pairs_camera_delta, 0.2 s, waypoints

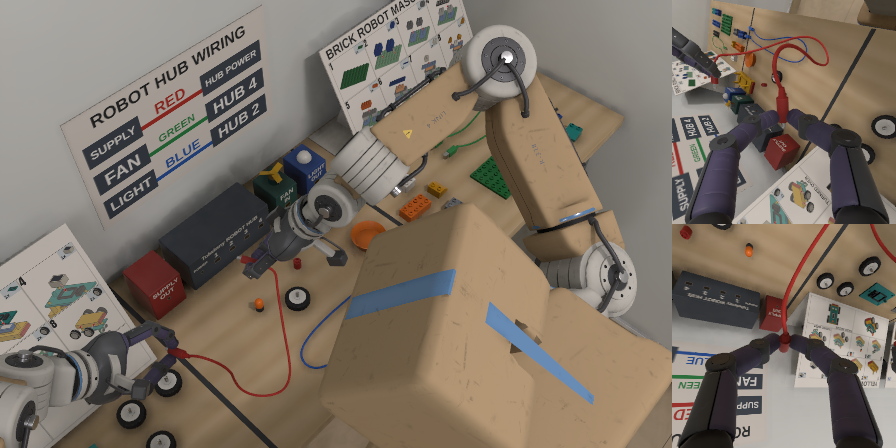R -123 56 1094, -55 40 73, -35 69 -64, 6, tips 0 -11 145, 0 12 146. L -236 181 1009, 51 -2 86, -15 98 11, 6, tips 0 11 146, 0 -12 146. Base. Camera 1152, -1 -62 -78

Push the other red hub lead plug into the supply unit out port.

R: position x=-47 y=+31 z=+93 rotation rx=-3.3 ry=+6.2 rz=+13.7 grip=-6 thumb thumb_x=+0 thumb_y=+22 thumb_z=-12 index index_x=+0 index_y=-36 index_z=-23 | L: position x=-28 y=-14 z=-3 rotation rx=+17.3 ry=+4.9 rz=+8.5 grip=-6 thumb thumb_x=+0 thumb_y=-10 thumb_z=-4 index index_x=+0 index_y=+14 index_z=-6 | base forward=+0 left=+0 turn_left=+0.0
